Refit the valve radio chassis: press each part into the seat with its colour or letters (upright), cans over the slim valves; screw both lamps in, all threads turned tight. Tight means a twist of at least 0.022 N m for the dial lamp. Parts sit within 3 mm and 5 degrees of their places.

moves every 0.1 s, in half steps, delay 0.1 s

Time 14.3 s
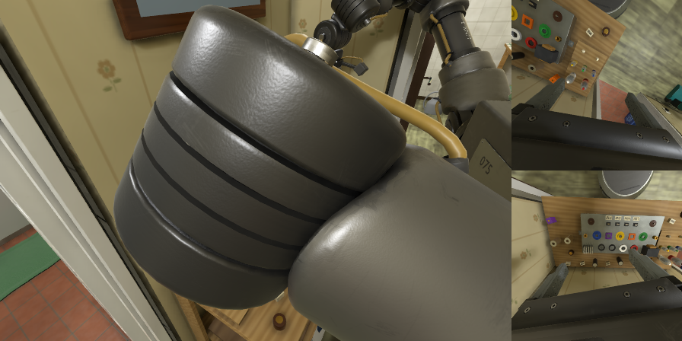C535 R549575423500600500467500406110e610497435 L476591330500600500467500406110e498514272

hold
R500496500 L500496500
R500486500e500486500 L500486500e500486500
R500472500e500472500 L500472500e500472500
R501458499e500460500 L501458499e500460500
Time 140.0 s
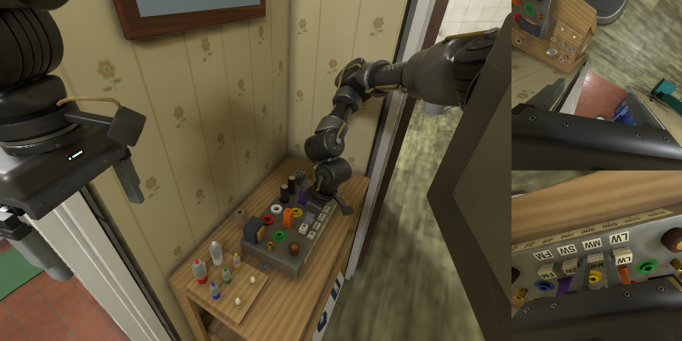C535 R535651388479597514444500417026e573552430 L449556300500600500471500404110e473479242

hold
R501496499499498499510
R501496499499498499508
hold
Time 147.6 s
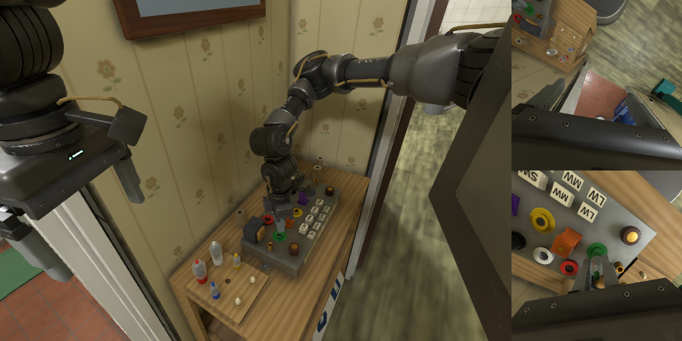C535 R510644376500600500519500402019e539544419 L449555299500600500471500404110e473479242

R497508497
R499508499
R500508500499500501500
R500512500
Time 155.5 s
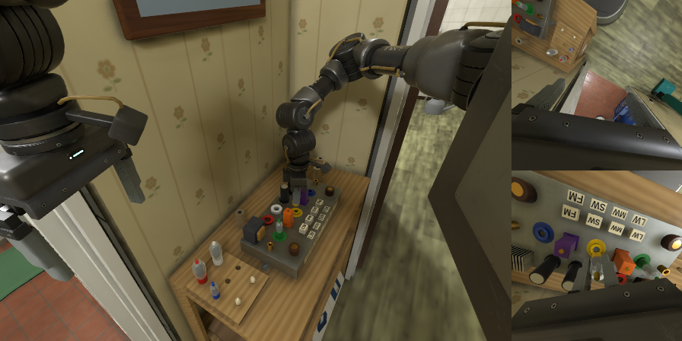C535 R526639401500600500494500400019e567537432 L449555300500600500471500404110e473479243

R500514500
hold
hold
hold
R501504499
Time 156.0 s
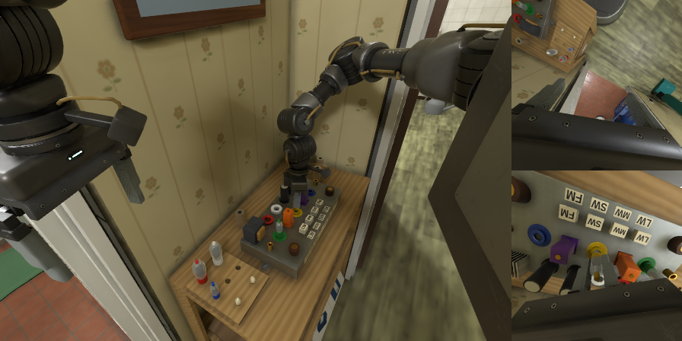C535 R527644401499600500493500400019e567539432 L449555299500600500471500404110e473479243

R501510499
R500510500
R500508500
R500510500
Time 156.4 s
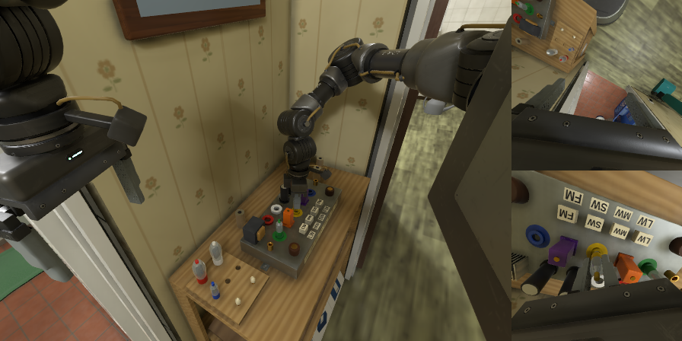C535 R527645401500600500493500400019e566540432 L449556299500600500471500404110e473479243

R501518499
R500528500
R500536500
R500530500
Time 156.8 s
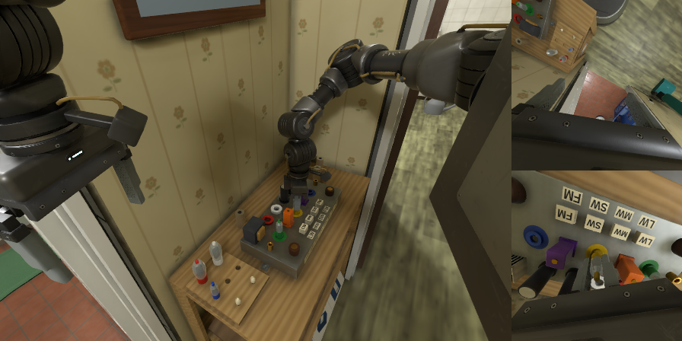C535 R527646401499600500493500400019e566541431 L449555299500600500471500404110e473479243

hold
hold
R500514500
R500500500
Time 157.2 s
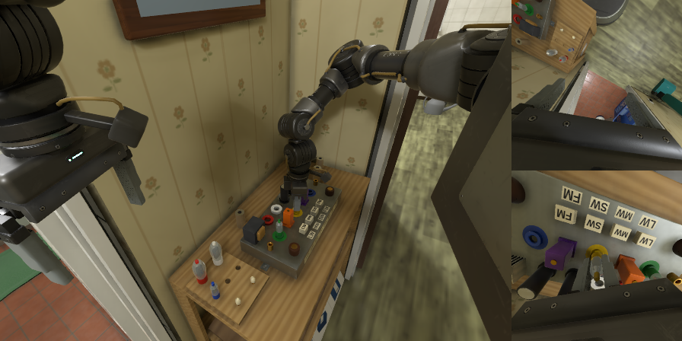C535 R527647401499600501493501400019e566541431 L450555299500600500471500404110e473479243

R500496500
hold
hold
hold
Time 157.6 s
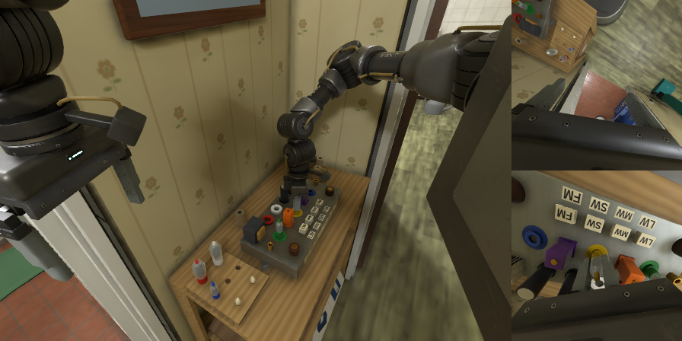C535 R527647401500600500493500400019e566541432 L449556300500600500471500404110e473479243

R500496500500500500510
R500496500500500500509
R500498500
hold
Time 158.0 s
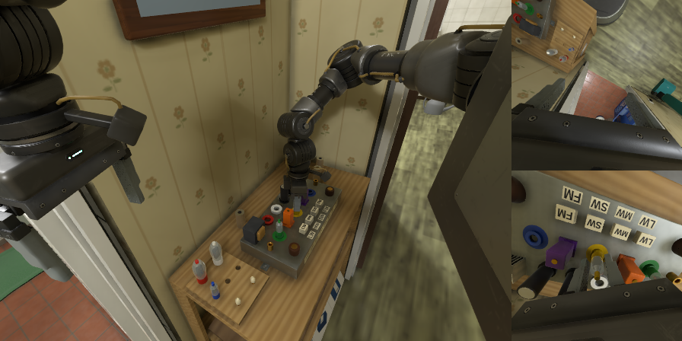C535 R527647401500600500493500400029e566541432 L449555299500600500471500404110e473479243

hold
hold
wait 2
R500474500
R499448499
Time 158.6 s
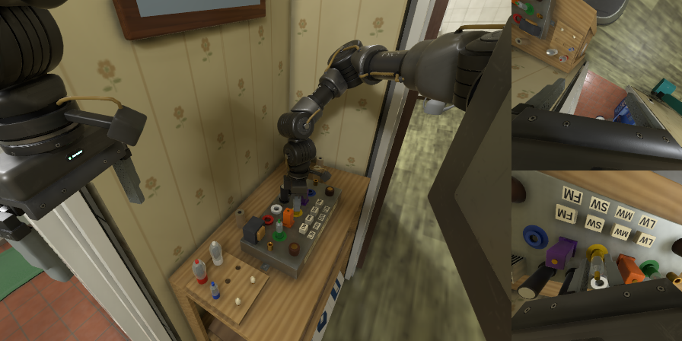C535 R527647401500600500493500400028e566541432 L449556299500600500471500404110e473479243

R496428496
R491424487500500500506e497460503
R469440469e459466491
R446464446e425484479
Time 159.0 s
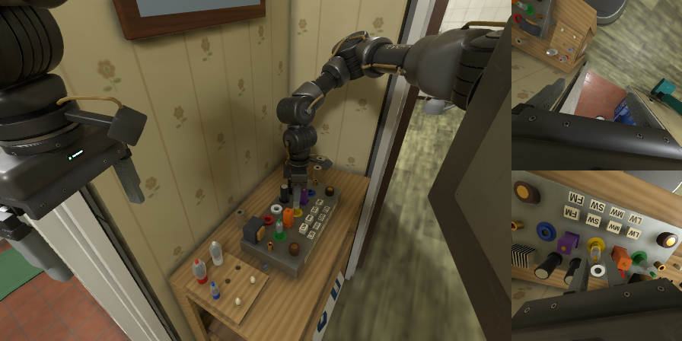C535 R526633400499600500493500400028e568534433 L449555299500600500471500404110e473479243

R429488427500500497500
R419502419
R418514418
R418516415
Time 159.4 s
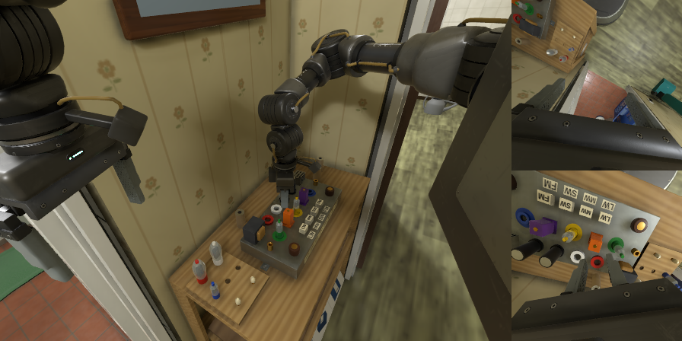C535 R513629386500600500493500400034e549533426 L449556299500600500471500404110e473479242

R422518417e399512432
R420516416e406510428
R417516416
R418518418
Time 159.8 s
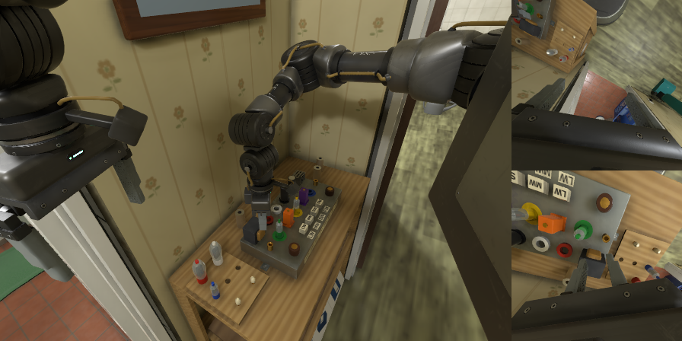C535 R498632371500600500493500400034e528537412 L449556300500600500471500404110e473479243

R418518418
R421518418
R424518421
R426518424e448514407
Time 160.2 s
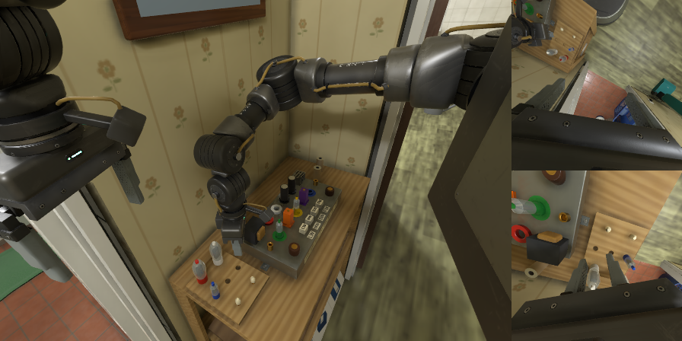C535 R481636354501600500493500400034e512541394 L449556299500600500471500404110e473479243

R438520437e459512416
R449520449e471514429
R469518469e483512454
R482516483
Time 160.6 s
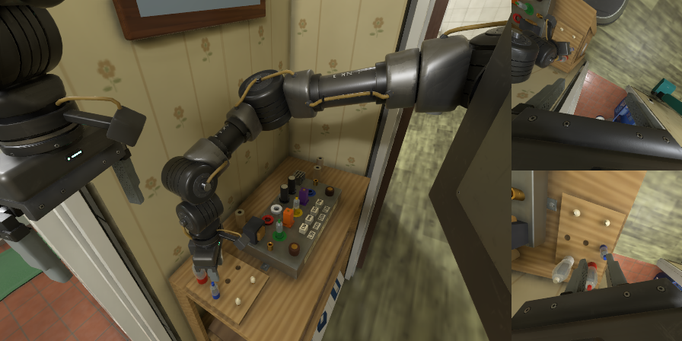C535 R465641338501600500493500400034e503544376 L449556299500600500471500404110e473479242

R492510494
hold
hold
hold
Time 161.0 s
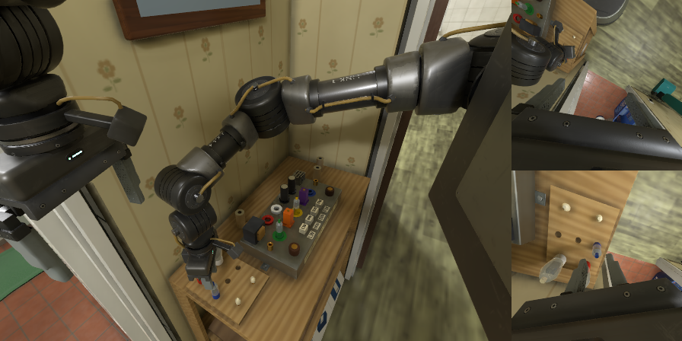C535 R463643335500600500493500400034e502546372 L449556299500600500471500404110e473479242

R501526499
R501552499
R503564500
R501556501
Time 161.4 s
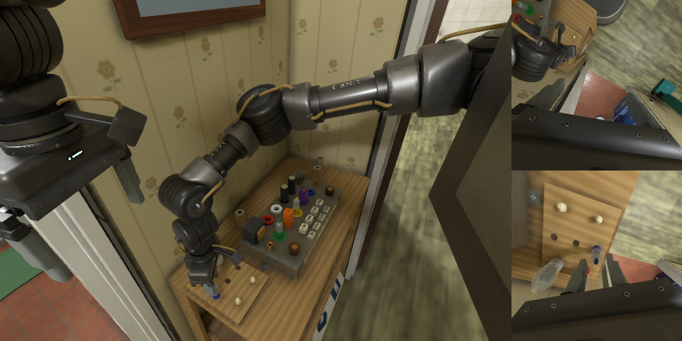C535 R463650335500600500493500400034e502549370 L449556299500600500471500404110e473479242

R500544500
R500528500
R500516500
R500508500
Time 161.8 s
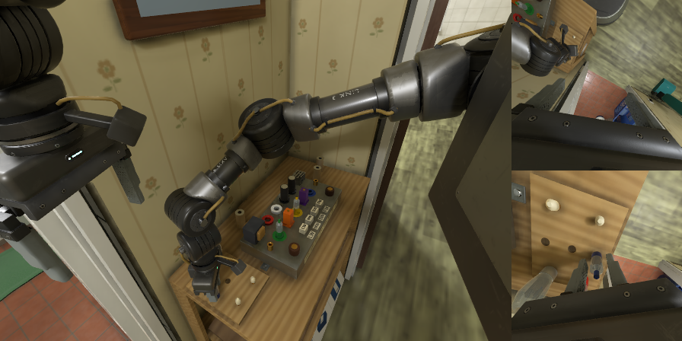C535 R463658335500600500493500400034e503556367 L449556299500600500471500404110e473479242

hold
hold
R500500500500500500466
hold
hold
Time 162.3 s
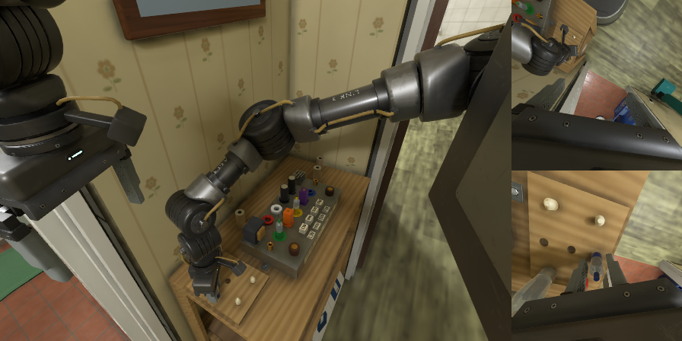C535 R463659335500600500493500400034e503557367 L449556299500600500471500404110e473479242

hold
hold
hold
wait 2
R501476501
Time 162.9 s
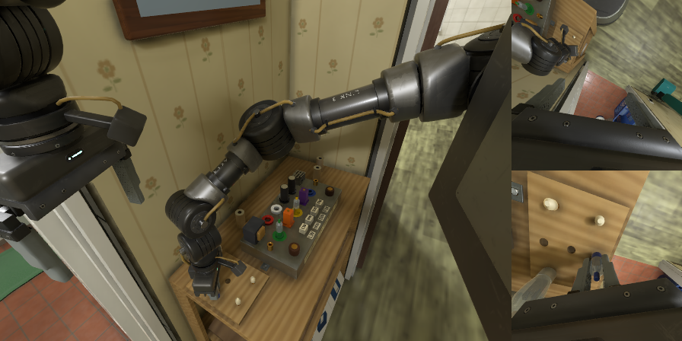C535 R463659335500600500493500400020e503557367 L449556299500600500471500404110e473479242

R501450501500502500500e496466522
R504420504499506499500e495446534
R512404511499510499500e498434545
R521398524500512500500
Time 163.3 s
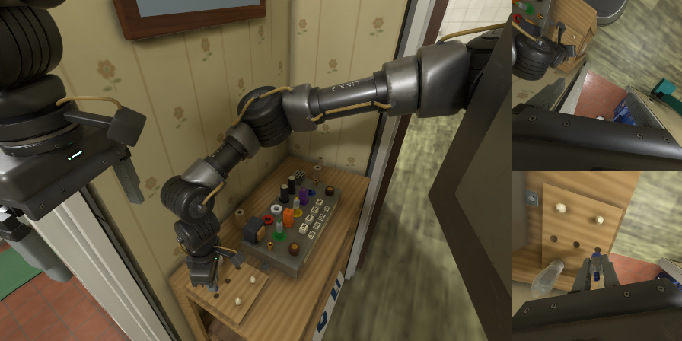C535 R464647336500600500490500400020e503551371 L449556299500600500471500404110e473479242

R533404537500512500500
R549422555499512499500
R561442568499510499500e542454586
R569468577500510497500e548454583
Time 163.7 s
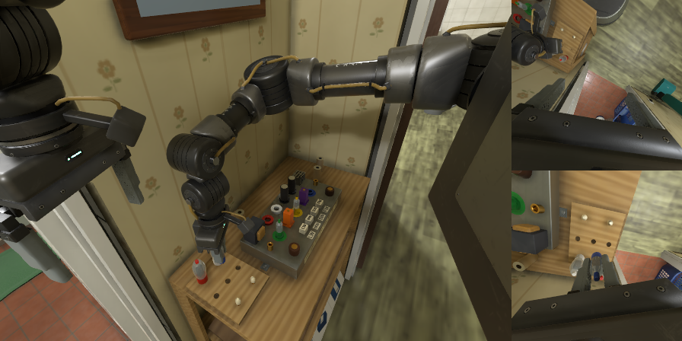C535 R471629345500600500482499402020e507538386 L449556299500600500471500404110e473479243

R575484583500512497500e556466584
R578496583499512499500
R576498585500512500500
R576502585500512500500
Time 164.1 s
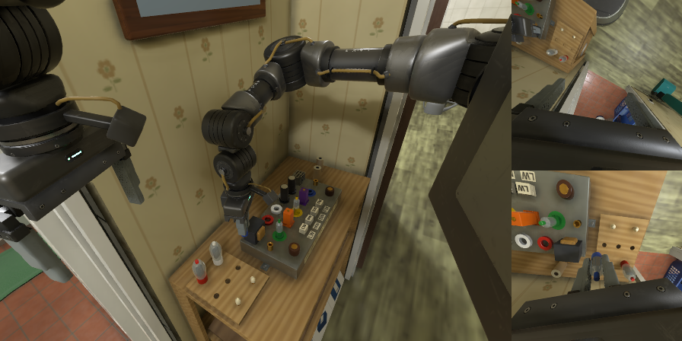C535 R487626362500600499474499403020e518532404 L449556299500600500471500404110e473479242

R576500582501512499500
R576500582501510499500
R576500582500510500500e592492560
R574500582500512500500
